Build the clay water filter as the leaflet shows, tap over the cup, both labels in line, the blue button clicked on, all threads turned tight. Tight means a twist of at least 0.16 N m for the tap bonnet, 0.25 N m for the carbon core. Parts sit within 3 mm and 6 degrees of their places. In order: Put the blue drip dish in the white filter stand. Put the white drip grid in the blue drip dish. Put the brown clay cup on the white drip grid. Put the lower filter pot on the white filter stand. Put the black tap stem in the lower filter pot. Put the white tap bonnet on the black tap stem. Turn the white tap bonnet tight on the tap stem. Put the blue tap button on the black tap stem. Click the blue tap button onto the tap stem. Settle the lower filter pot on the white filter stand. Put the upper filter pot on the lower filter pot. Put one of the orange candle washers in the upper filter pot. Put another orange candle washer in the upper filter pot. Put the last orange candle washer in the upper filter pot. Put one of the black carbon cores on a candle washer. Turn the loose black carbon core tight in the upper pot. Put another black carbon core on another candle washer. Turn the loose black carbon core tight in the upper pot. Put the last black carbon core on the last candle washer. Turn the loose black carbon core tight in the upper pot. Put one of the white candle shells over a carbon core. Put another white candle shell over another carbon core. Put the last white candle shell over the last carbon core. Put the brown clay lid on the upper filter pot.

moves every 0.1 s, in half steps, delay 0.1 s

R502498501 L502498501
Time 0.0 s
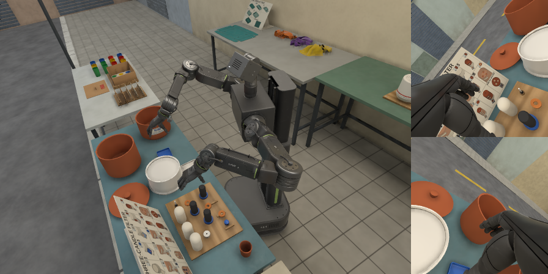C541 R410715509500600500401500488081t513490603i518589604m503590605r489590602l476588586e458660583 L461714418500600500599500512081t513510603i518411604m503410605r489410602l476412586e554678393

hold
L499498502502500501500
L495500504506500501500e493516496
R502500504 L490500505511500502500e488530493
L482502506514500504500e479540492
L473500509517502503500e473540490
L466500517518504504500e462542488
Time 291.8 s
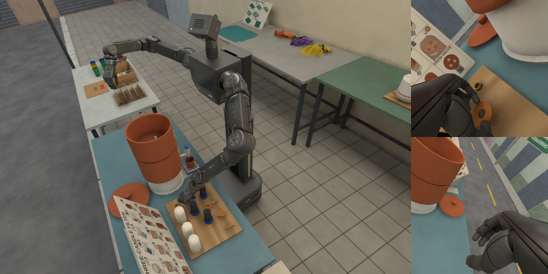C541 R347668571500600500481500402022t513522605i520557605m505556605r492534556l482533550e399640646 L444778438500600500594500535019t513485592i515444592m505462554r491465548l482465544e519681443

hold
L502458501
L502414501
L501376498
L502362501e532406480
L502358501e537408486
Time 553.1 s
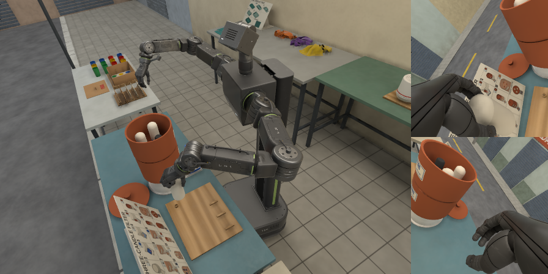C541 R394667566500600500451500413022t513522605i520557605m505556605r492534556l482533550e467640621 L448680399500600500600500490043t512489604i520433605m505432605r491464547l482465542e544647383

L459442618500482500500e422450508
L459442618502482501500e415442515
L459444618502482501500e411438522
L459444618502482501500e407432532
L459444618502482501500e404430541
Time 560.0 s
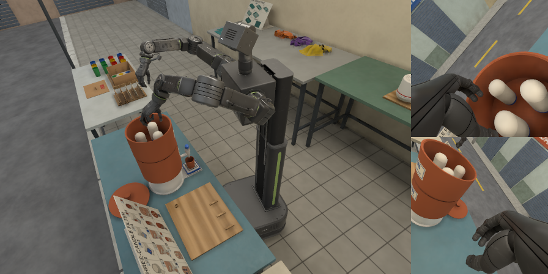C541 R395667568500600500450500414022t513522605i520557605m505556605r492534556l482533550e468639622 L419667476500600498596501529056t513495605i520427605m505427605r492466555l482467550e490605427

B516504448
B519505437
B521505429
B522505426
B522505428
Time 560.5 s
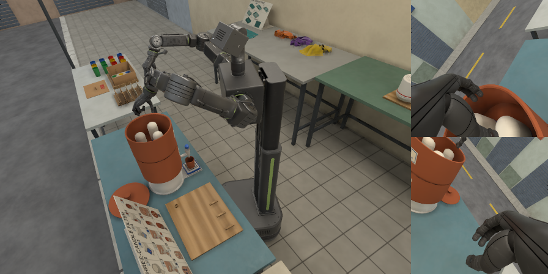C541 R400668594500600500433500426022t513522605i520557605m505556605r492534556l482533550e482639630 L405667499500600498600500509056t513495605i520427605m505427605r492466555l482467550e467605435

B521505433
B518504441
B514503452
B510502467
B505502483
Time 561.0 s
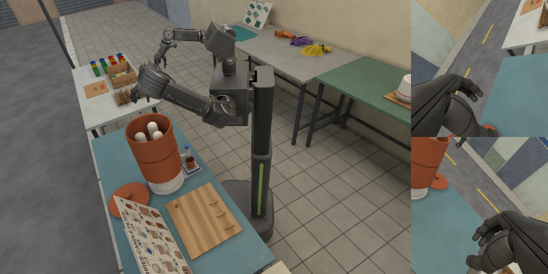C541 R412668619500600500419500442022t513522605i520557605m505556605r492534556l482533550e501639637 L396667525499600498599500487056t513495605i520427605m505427605r492466555l482467550e441605450

hold
hold
hold
hold
hold
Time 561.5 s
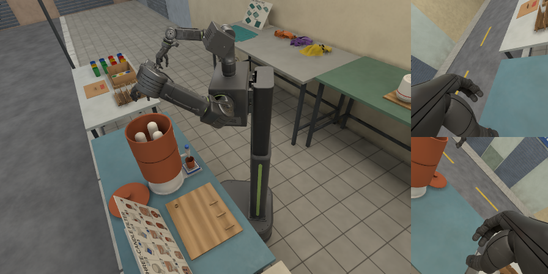C541 R414667620500600500418500443022t513522605i520557605m505556605r492534556l482533550e504639637 L396667526499600498599501486056t513495605i520427605m505427605r492466555l482467550e439605452

L484502462500506500500
L466506422500512500500
L452508385503516499500e503532393
L443510372503518499500e509538388
L442510370501520498500e514544391
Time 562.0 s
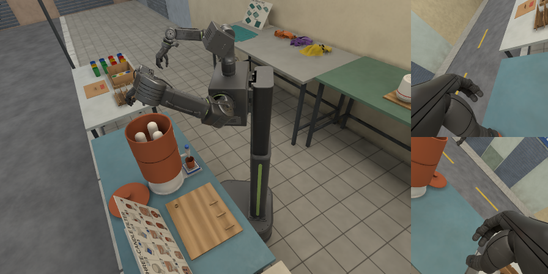C541 R413668620500600500418500443022t513522605i520557605m505556605r492534556l482533550e504639637 L390668515499600498598500479056t513495605i520427605m505427605r492466555l482467550e438608442

L441510371500520500500e517550397
L442510374500520500500e520552404
L443512372500518500500e522554412
L441512371500520500500e522554424
L441512371500520500500e520554434
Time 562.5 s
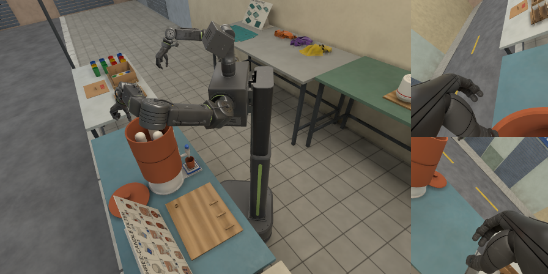C541 R413668620500600500418500443022t513522605i520557605m505556605r492534556l482533550e504639637 L377671488500600499594500465056t513495605i520427605m505427605r492466555l482467550e442618420

L441514371502520501500e518552445
L443520372500518500500
L446534379500518500500
L449554388500518500500
L458582408499514502500
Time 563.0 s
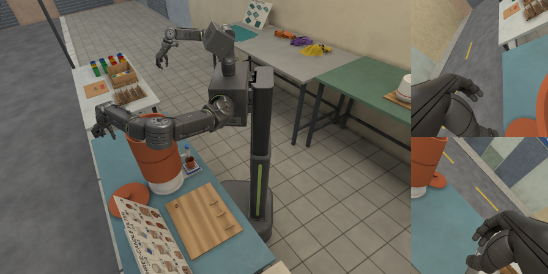C541 R413668620500600500418500443022t513522605i520557605m505556605r492534556l482533550e504639637 L365675462501600500588500453056t513495605i520427605m505427605r492466555l482467550e446629408

L468606430499510502500e491550492
L482624458499506502500e487546499
L490632478e483546504
L498636492e481548507
L502638497e478550512
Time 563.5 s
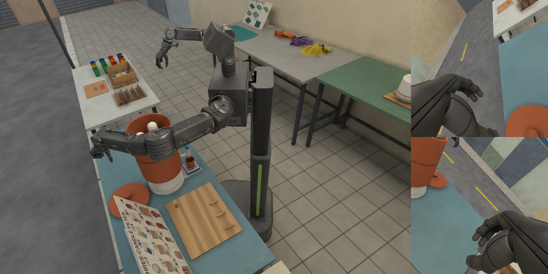C541 R413667620500600500418500443022t513522605i520557605m505556605r492534556l482533550e504639637 L359699450500600500585500447056t513495605i520427605m505427605r492466555l482467550e444640405

L503638499e475554517
L504638500e476556520
L504638500e471558527
L504638500e474564531
L503638499e473576535
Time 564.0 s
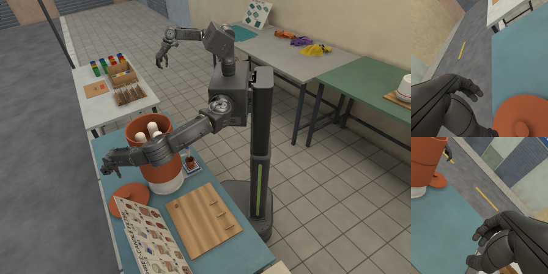C541 R413668620500600500418500443022t513522605i520557605m505556605r492534556l482533550e504639637 L359728450500600500585500447056t513495605i520427605m505427605r492466555l482467550e440651409

L502636501e479588537
L502628501e482588541
L503614499e491588537
L503590499e496572533
L503566499e496556528
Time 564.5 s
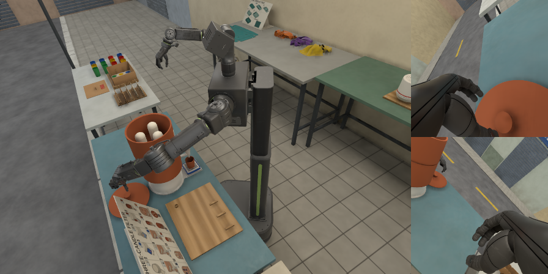C541 R413668620500600500418500443022t513522605i520557605m505556605r492534556l482533550e504639637 L359756450501600500585500447056t513495605i520427605m505427605r492466555l482467550e436668416

L503536499
hold
hold
L502498501
hold
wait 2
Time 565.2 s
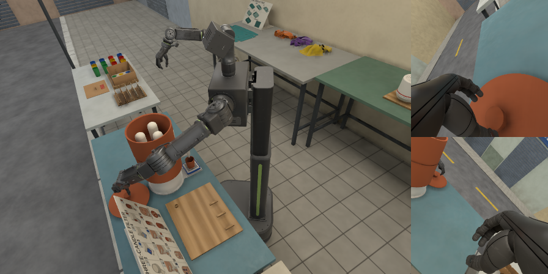C541 R413668620500600500418500443022t513522605i520557605m505556605r492534556l482533550e504639637 L359762450500600500585500447056t513495605i520427605m505427605r492466555l482467550e435675419

hold
L503498502
hold
hold
L502496501
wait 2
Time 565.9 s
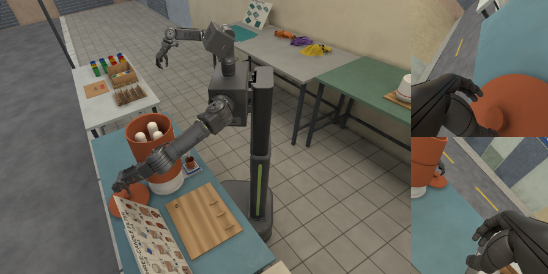C541 R413668620500600500418500443022t513522605i520557605m505556605r492534556l482533550e504639637 L359762450500600500585500447056t513495605i520427605m505427605r492466555l482467550e435675419

hold
L504516498
L506534494502502501500
L508544495
L505544496
L503534499500500500500
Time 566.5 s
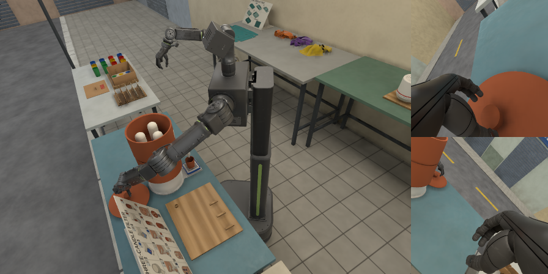C541 R413668620500600500418500443022t513522605i520557605m505556605r492534556l482533550e504639637 L359766450500600500584500446056t513495605i520427605m505427605r492466555l482467550e436679420

L503526499
L503514499
hold
hold
hold
